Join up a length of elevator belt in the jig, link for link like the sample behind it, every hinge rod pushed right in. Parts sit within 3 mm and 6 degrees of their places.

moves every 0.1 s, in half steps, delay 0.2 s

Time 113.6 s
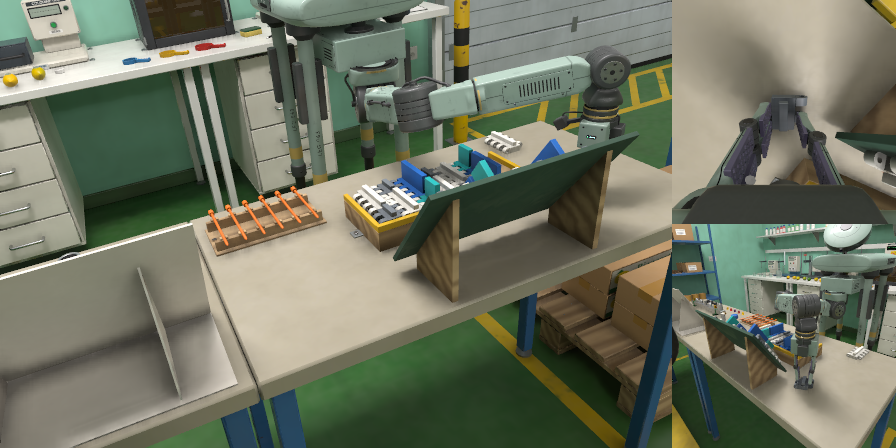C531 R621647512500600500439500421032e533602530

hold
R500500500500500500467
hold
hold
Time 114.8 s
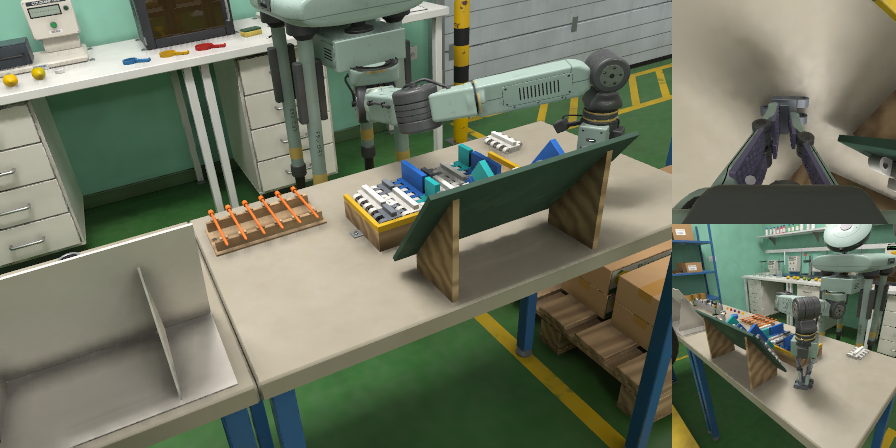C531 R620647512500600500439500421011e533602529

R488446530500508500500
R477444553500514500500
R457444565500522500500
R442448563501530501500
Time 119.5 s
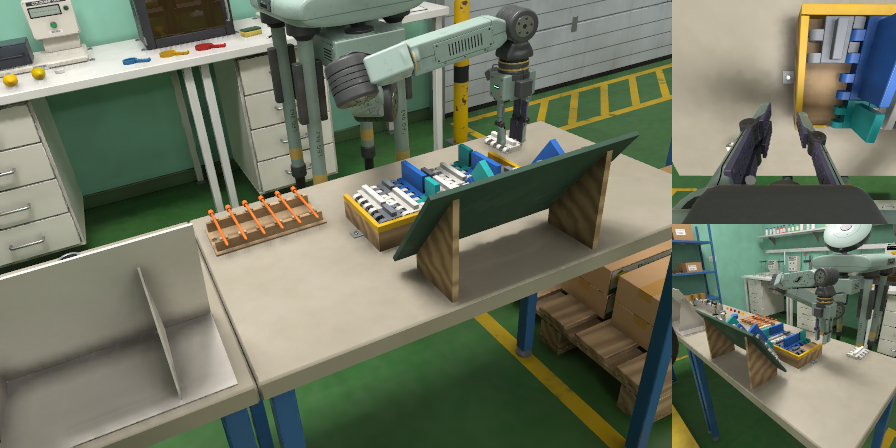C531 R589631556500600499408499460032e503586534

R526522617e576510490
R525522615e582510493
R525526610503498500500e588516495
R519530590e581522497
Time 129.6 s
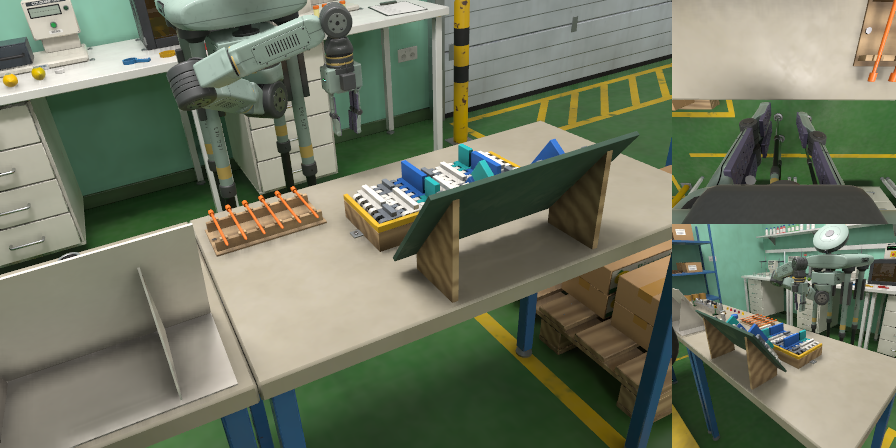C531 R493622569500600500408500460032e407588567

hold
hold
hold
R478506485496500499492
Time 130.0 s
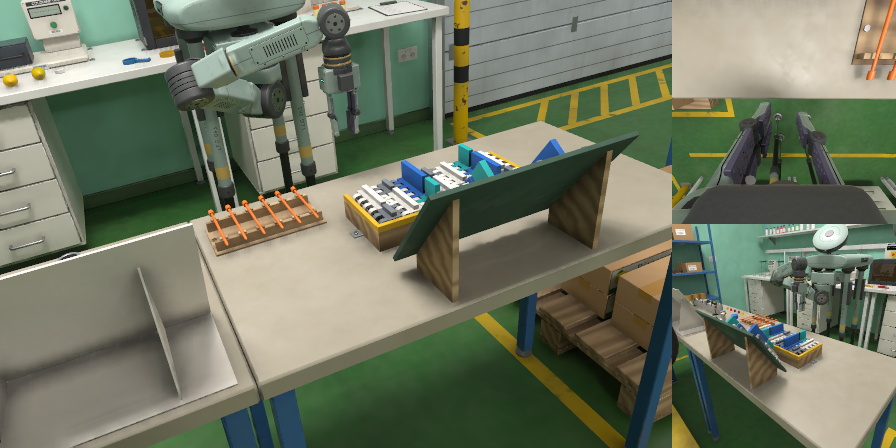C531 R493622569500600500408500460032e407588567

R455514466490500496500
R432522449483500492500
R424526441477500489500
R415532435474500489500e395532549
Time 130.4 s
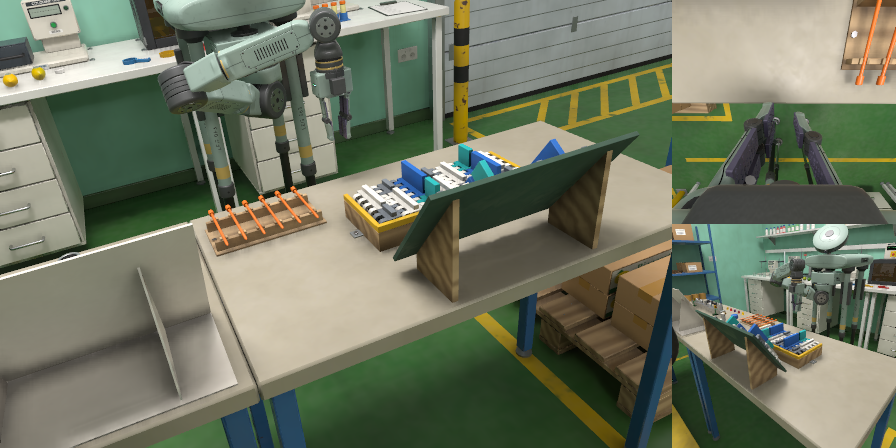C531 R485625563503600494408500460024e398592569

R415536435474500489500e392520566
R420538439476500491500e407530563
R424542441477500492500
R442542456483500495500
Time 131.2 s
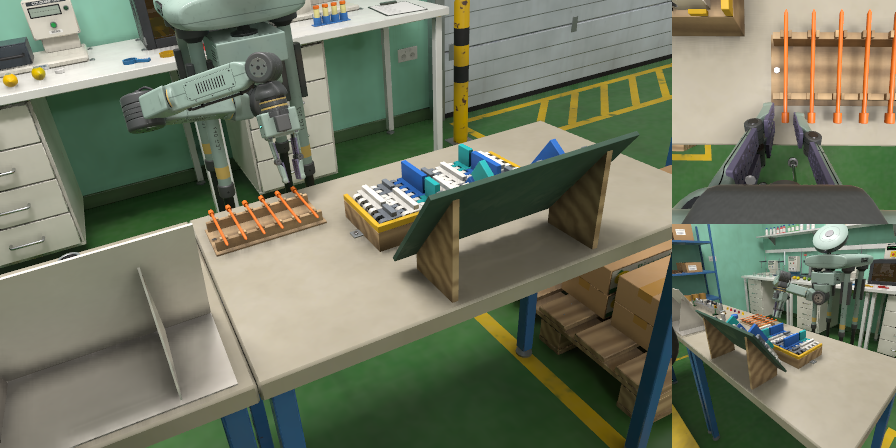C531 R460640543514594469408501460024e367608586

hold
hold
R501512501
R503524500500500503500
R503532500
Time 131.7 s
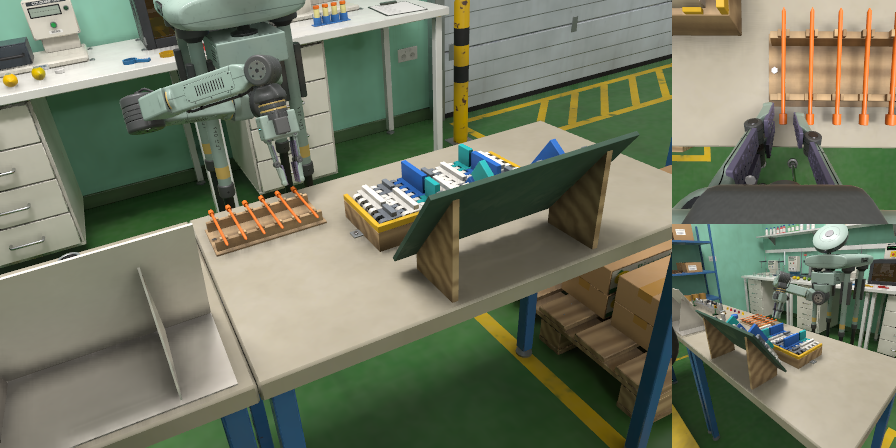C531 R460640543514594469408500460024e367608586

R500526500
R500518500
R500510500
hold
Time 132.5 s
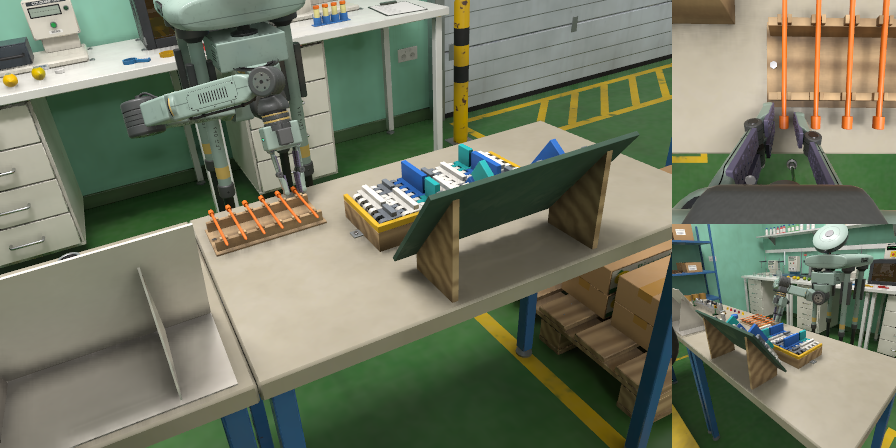C531 R460646543513594469408499461024e367610585

hold
hold
hold
hold
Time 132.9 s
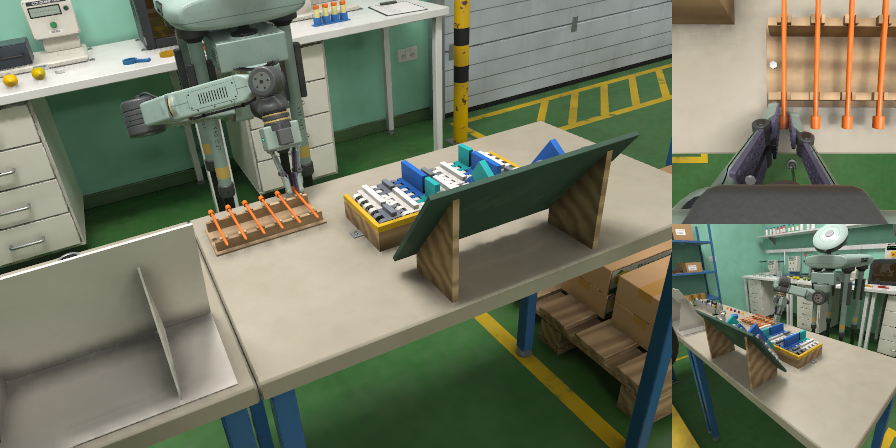C531 R460646543513594469408499461011e367610585

hold
R501496501
R503478503
R513456507
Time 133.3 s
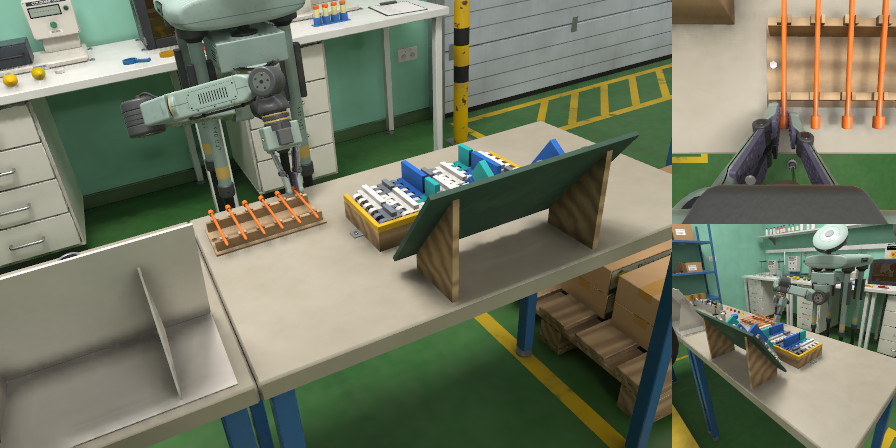C531 R460646543513594469408499461011e367610585

R536444520
R562442534
R580448544
R590450548
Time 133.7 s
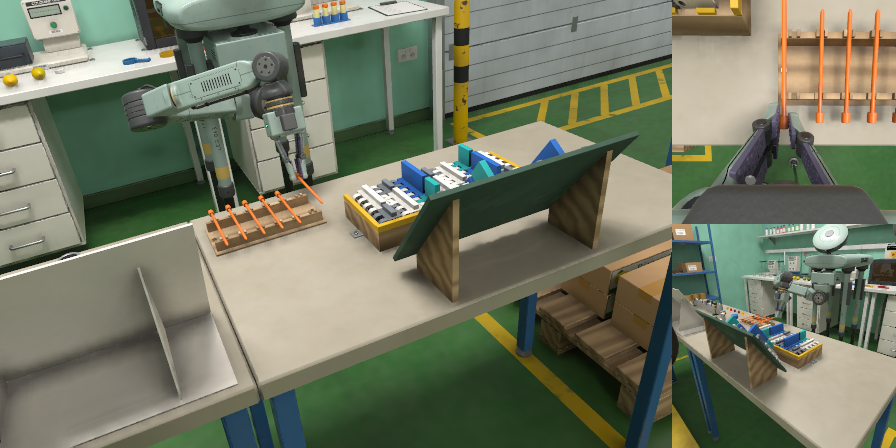C531 R467636547513594468408499461010e373602582

R593454550
R593458550
R592462552
R594466552e595466467
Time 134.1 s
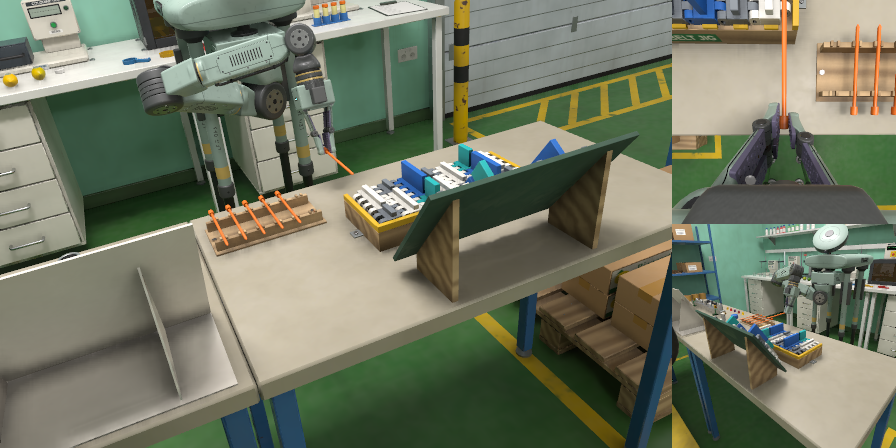C531 R486626557512594468408499461011e390589574

R594472552e602484462
R599482553e610482469
R594504552e604494472
R594526552500500497500e610510472
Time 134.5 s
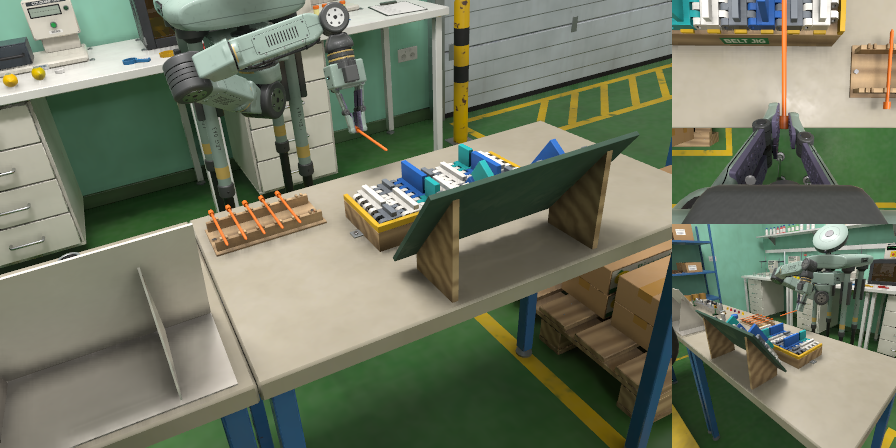C531 R505621568512594469408499461011e411583568

R593544550e603514479
R592550549e599504492
R589550549e605520492
R587552548e607540489
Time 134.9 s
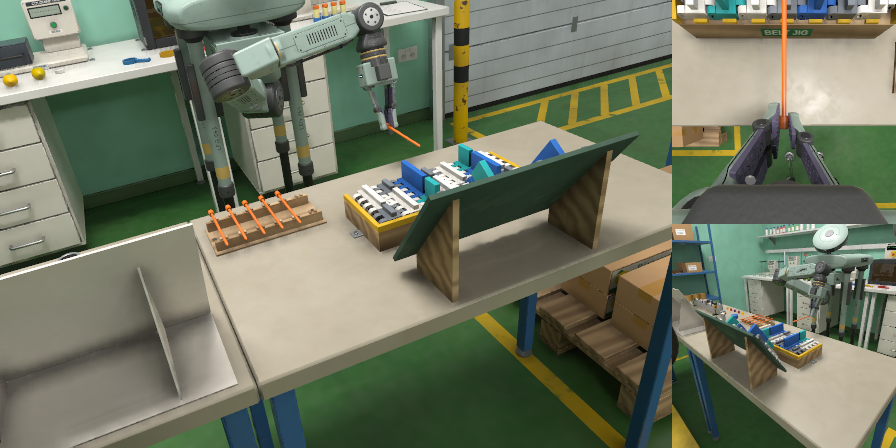C531 R524628579513594469408499461011e434584564

R584552545e599536498
R577548538e586522508
R561534517
R541520492
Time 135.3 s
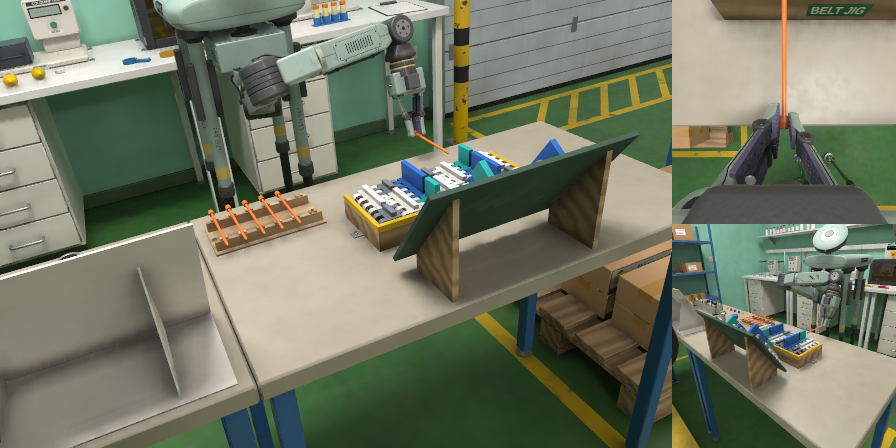C531 R542638588513594468408499461011e455590564

R521508484
hold
hold
hold
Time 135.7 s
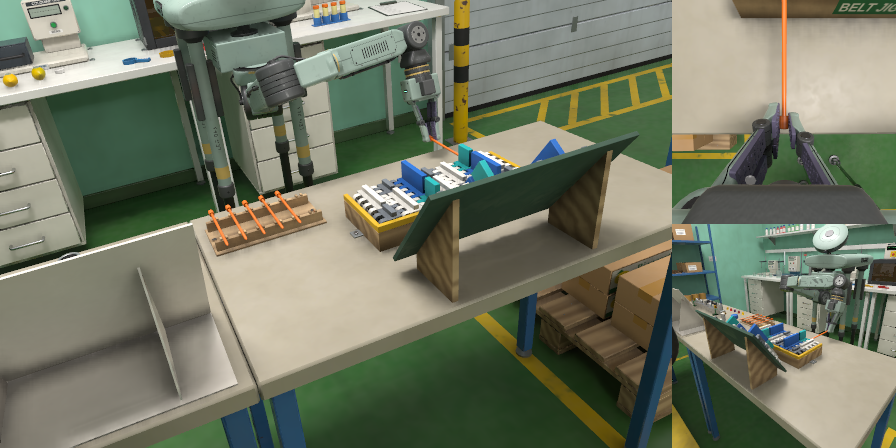C531 R547641587513594469408500461011e459591565

R500500497
R501502496500498500500
R503502494
R503502491
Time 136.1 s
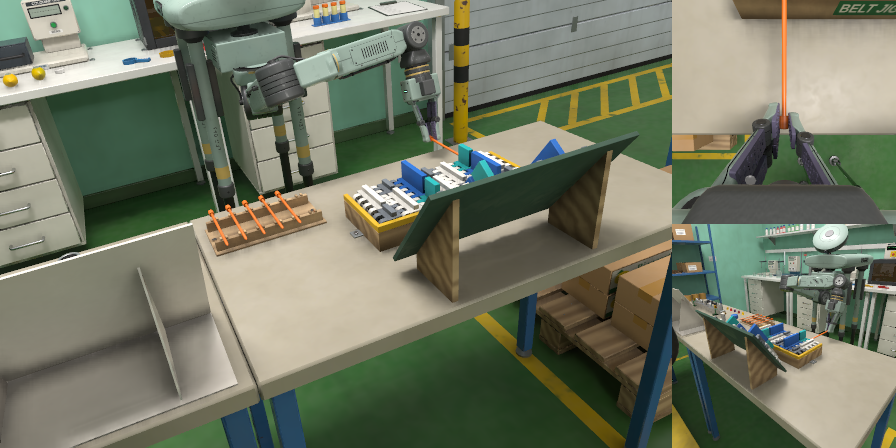C531 R547641587514594469408500460011e459591565

R504500490
R504500490
R504500490
R503500491
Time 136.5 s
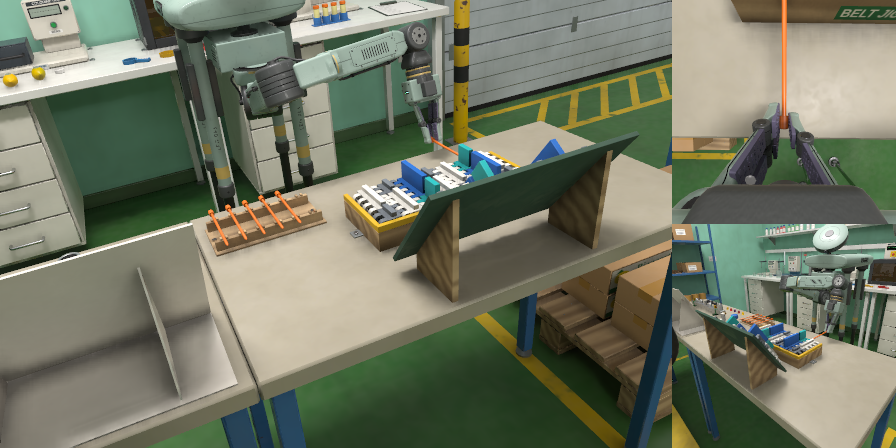C531 R548641585514594469408500460011e459592564

R503500491
R503500491
R504500493
hold
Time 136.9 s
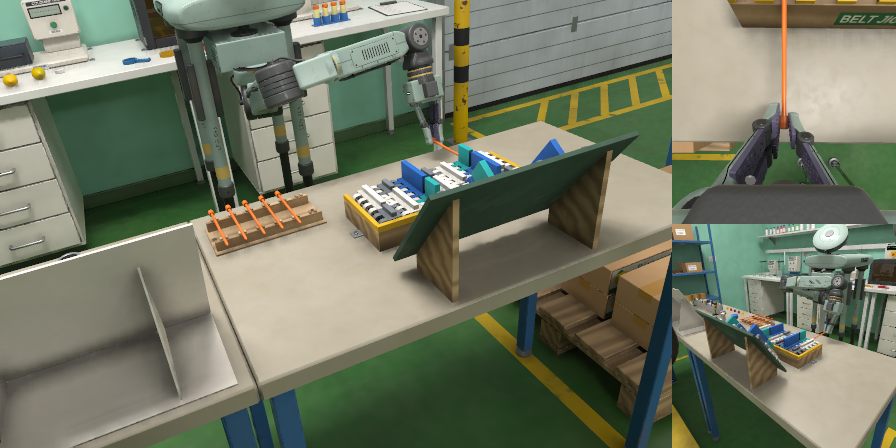C531 R549641583514594469408500460011e459592564

hold
hold
R505500483
R513500466
R519500454
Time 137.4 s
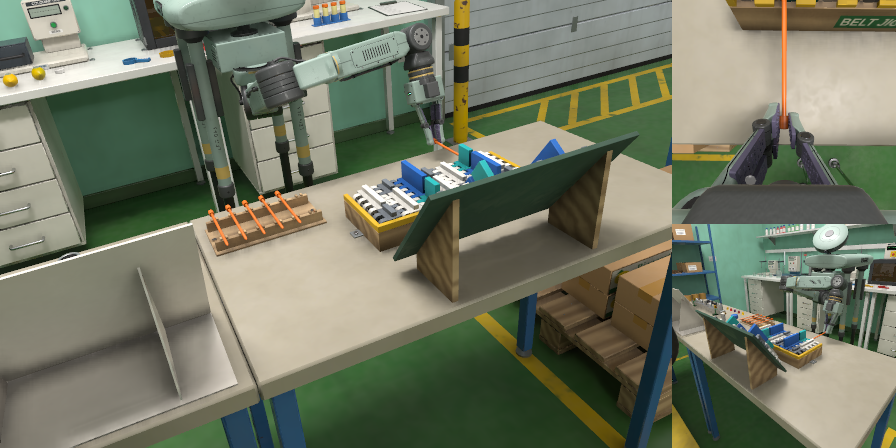C531 R549641582514594469408500460011e459592564

R520500453
R519500454
R520500453
R520500456
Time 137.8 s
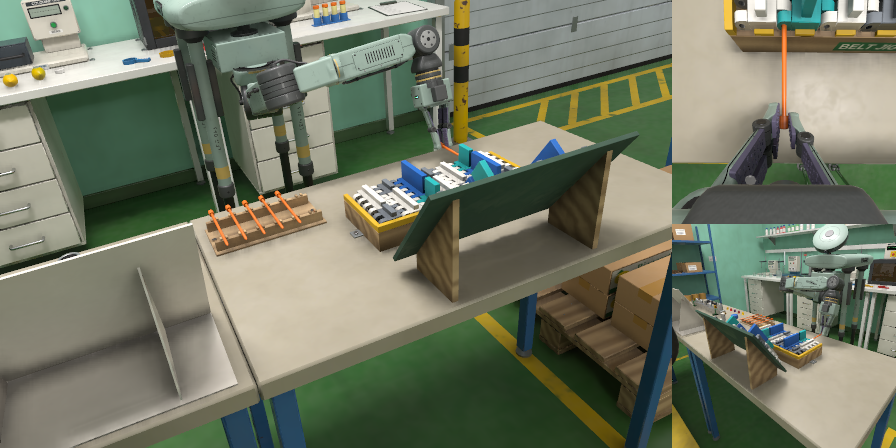C531 R553641572513594469408500460011e460594564

R519500454
R519500454
R519500452
R519500454
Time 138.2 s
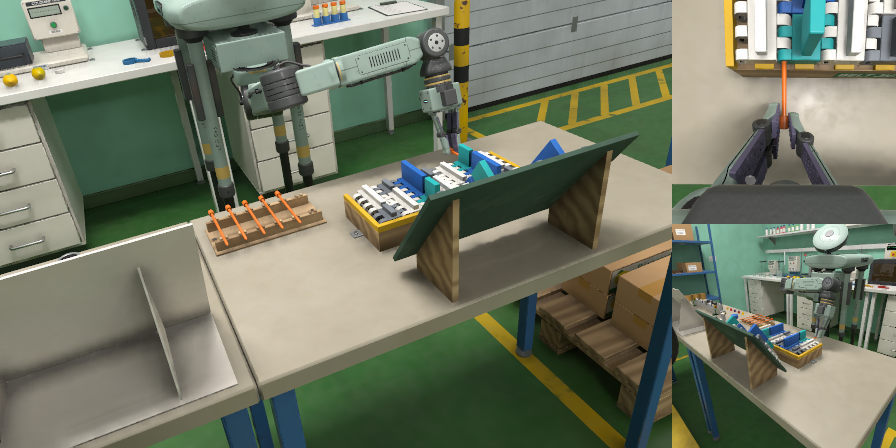C531 R557641563514594469408500460011e461595564

R518500461499500499513
R512500476
hold
hold
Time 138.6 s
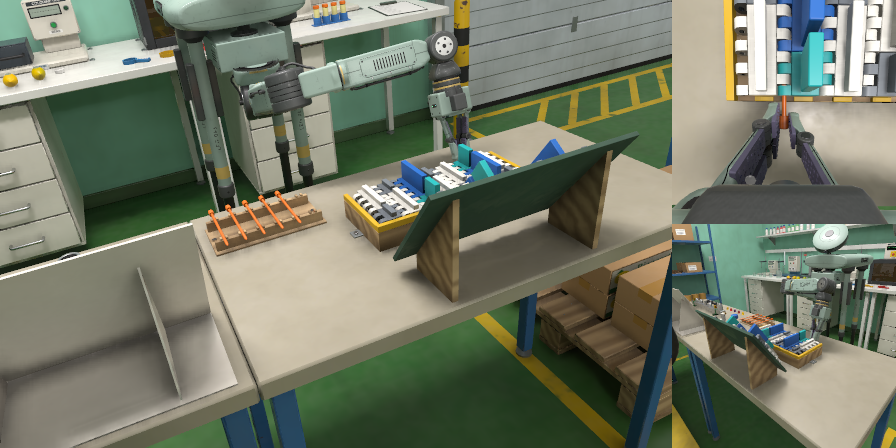C531 R561641555514594469408500460016e464596564

R497500503
R490500519
R484498537
R480498544
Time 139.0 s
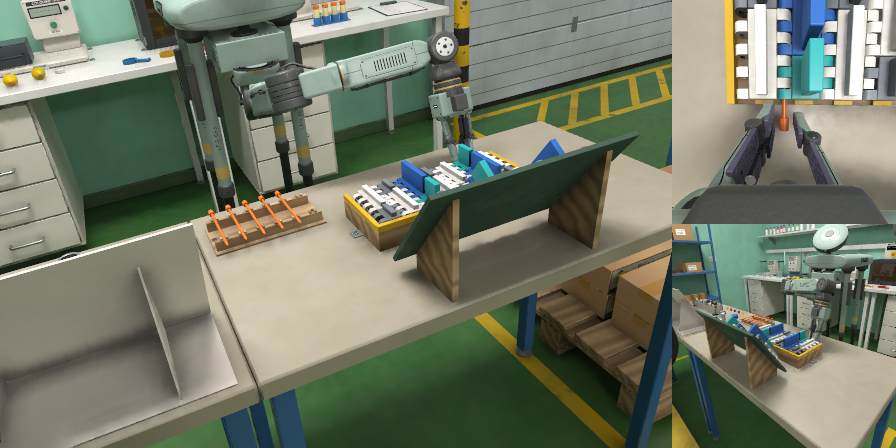C531 R560641556514594469408500460024e463596564

R478500543
R478502523
R477500506
R483500492
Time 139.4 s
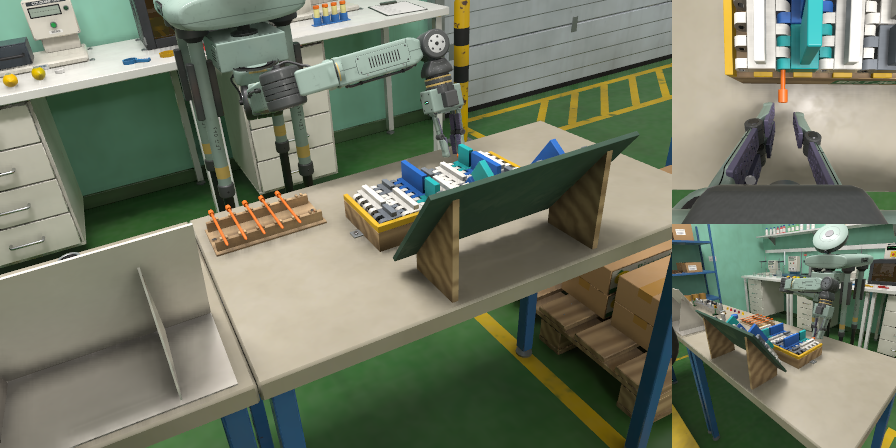C531 R556641564514594468408500460024e460594564

R490500485
R500502477
R508502472
R512500473
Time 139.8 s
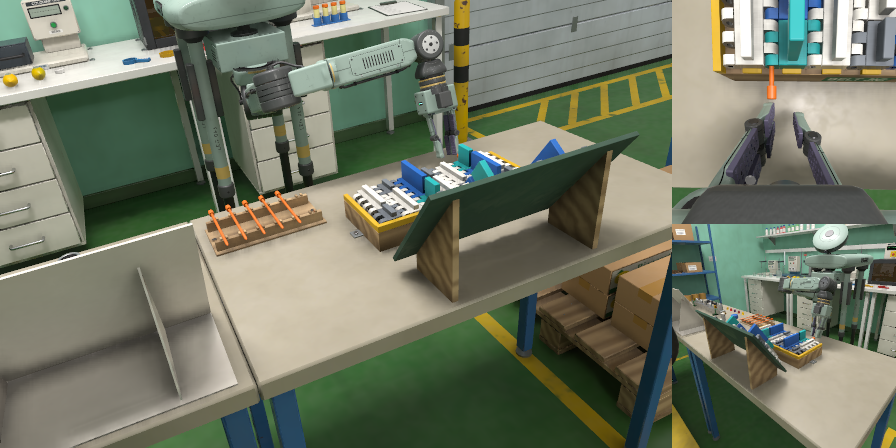C531 R554641561514594469408500460024e457594563

R511500477
R507500484
R504500490
hold
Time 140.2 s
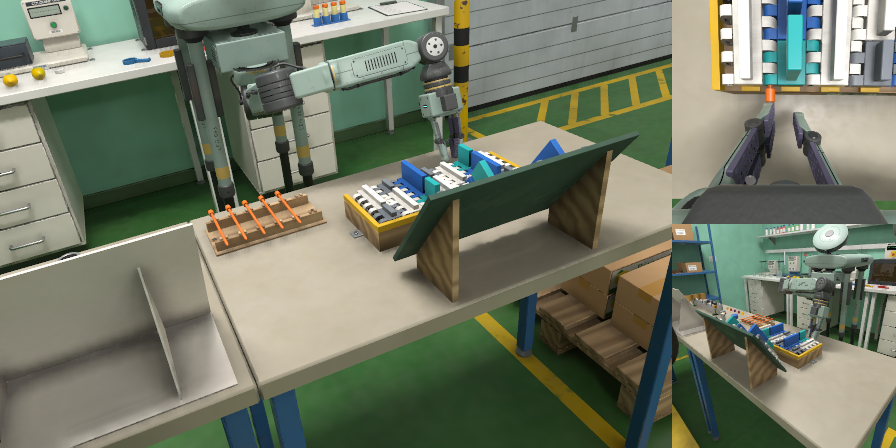C531 R556641557514594469408500460024e458595563

hold
hold
R475498506
R445494511e450498488
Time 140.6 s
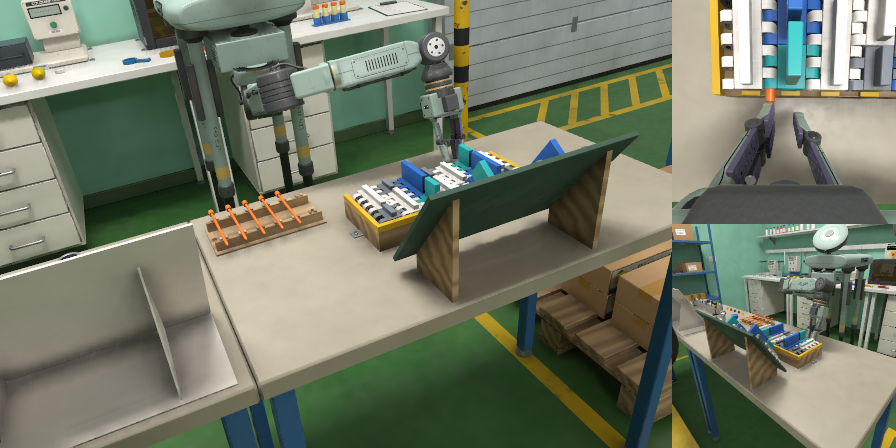C531 R556641556514594469408500460024e459595563

R415488502e419498483
R398486488e401496485
R388486478e389496491
R385486478e387500497
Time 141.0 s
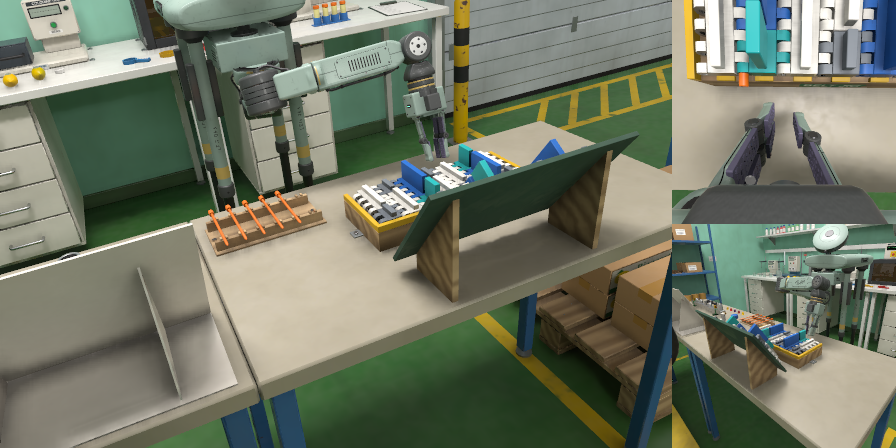C531 R541639556514594468408500460024e444594560

R382486478e386504504
R382488478e387508511
R382492478
R385494478
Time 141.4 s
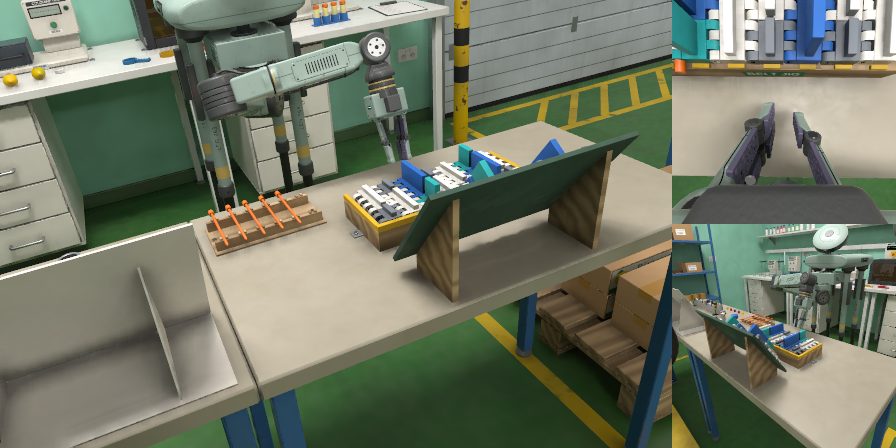C531 R517636552515594468408501460024e419595560

R382494478
R384496480501502501500
R385500478
R385502478
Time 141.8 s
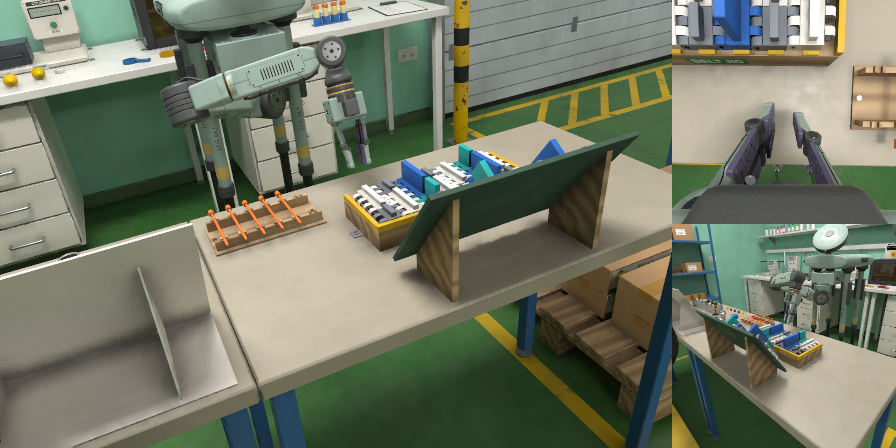C531 R493635547515594468408501460024e396599567

R384504477
R382504478
R384506480
R391508481e428542561
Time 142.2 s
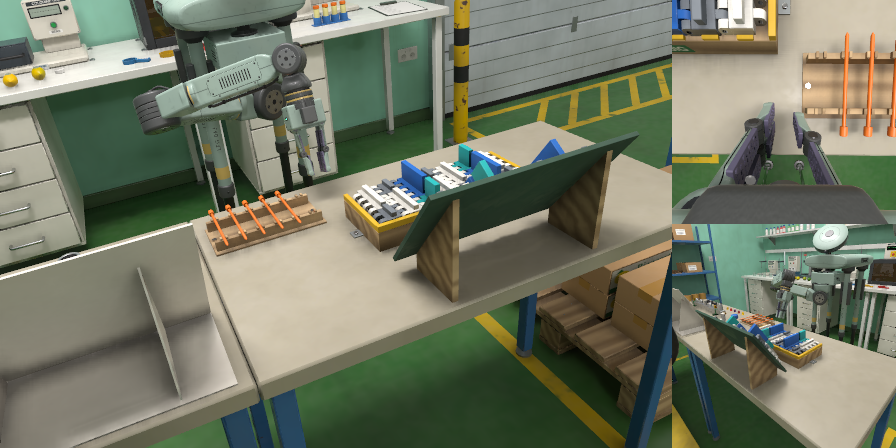C531 R469636543515594468408501460024e376606578

R416516483e450538546
R446524490e467534532
R476520496
R491508497
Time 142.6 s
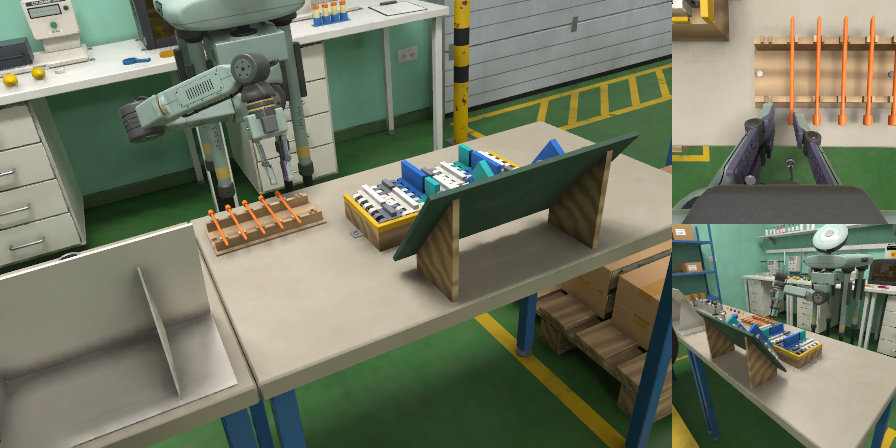C531 R452639539514594469408501460024e364614588

hold
hold
hold
hold
R500512500
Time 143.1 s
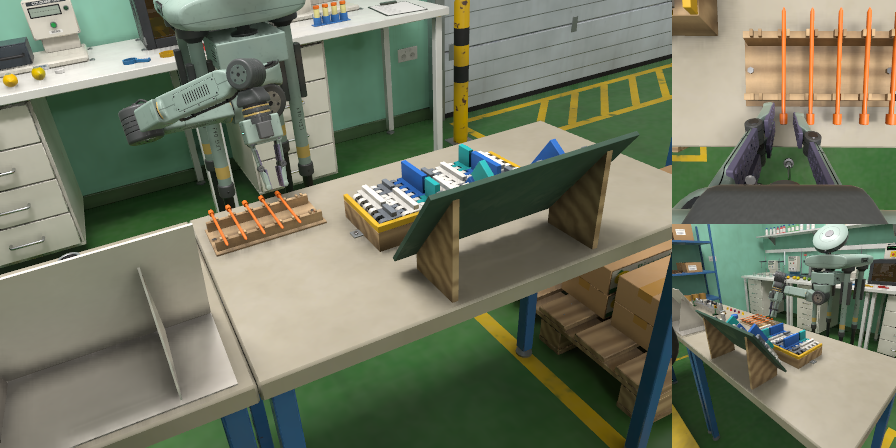C531 R451640539514594469408500461024e364615588

R501526499
R501532499500500503500
R501528501
R501516501
R500510500
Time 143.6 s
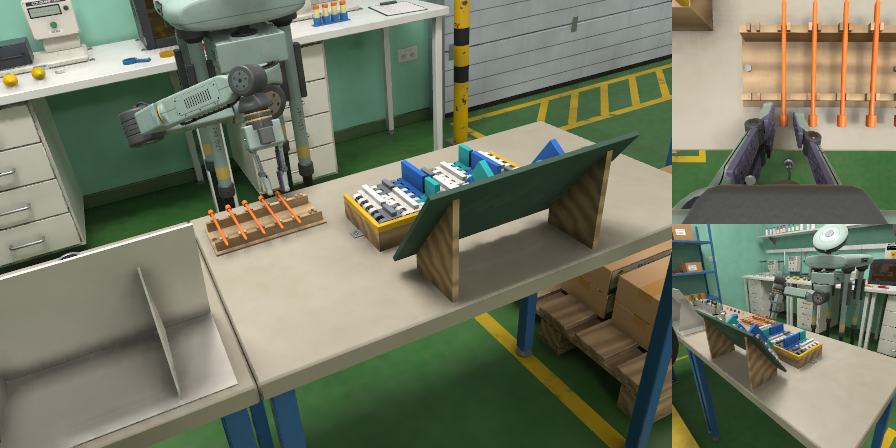C531 R451645539513594468408499461024e363617588

hold
hold
R500500500500500500476
hold
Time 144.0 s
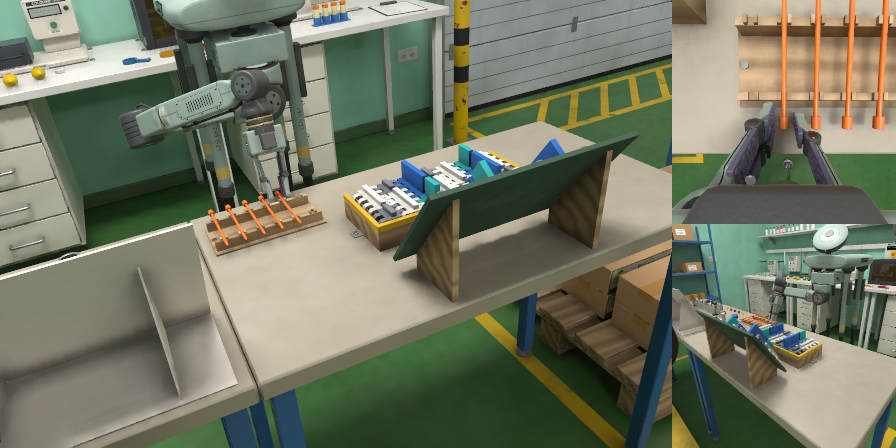C531 R451646539513594469408499461024e363618588

hold
hold
hold
hold
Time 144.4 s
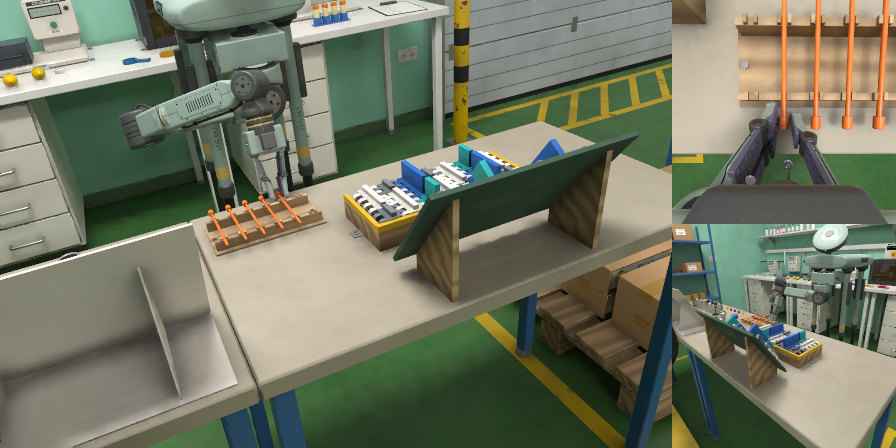C531 R451647539513594469408499461011e363618588

hold
hold
R500496500
R501478501
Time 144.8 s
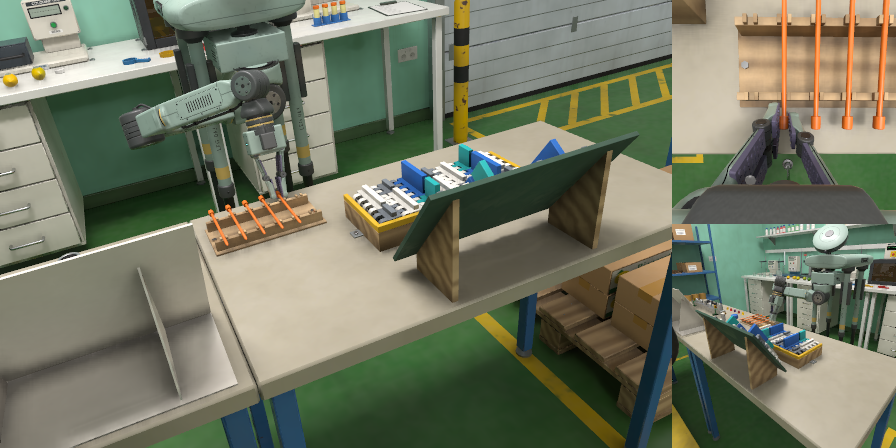C531 R451647539513594469408499461011e363618588

R507458504
R529448516
R553450529
R574456541
